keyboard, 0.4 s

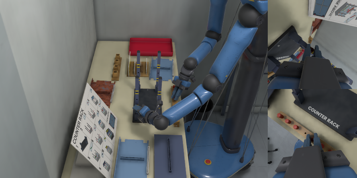R 241 1189 1387, -37 87 -34, -67 0 74, 13. L 11 1133 1226, -53 32 79, -50 -87 2, 16. Base. Camera 1246, 0 63 78, 100 0 0

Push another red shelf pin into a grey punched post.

R> d1 r7 w1 x13 L> s7 z9
